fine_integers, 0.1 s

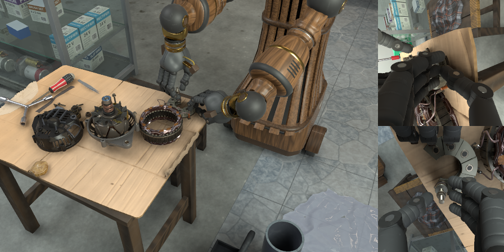R 491 -196 553, 0 0 -100, 95 -31 0, 22, tips 0 -21 145, 23 19 147, 0 19 147, -23 19 146. L 513 -111 526, -30 -79 -54, 20 50 -84, 0, tips 0 7 144, 23 -4 146, 0 -7 148, -23 -8 147. Camera 1271 288 1242, -64 -37 -68, -48 88 -2
49116,-19618,55291,25443,18405,29,2222,0,-2060,14466,2303,1873,14664,0,1933,14686,-2303,1872,14638,51306,-11148,52571,-4871,-25781,14071,0,0,747,14424,2303,-388,14616,0,-713,14765,-2303,-769,14711

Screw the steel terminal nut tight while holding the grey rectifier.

49085,-19705,55302,20968,23385,30,2234,0,-2002,14506,2303,1883,14659,0,1978,14681,-2303,1864,14642,51254,-11140,52436,-4844,-25780,14035,0,0,540,14410,2303,-374,14618,0,-346,14633,-2303,-414,14588
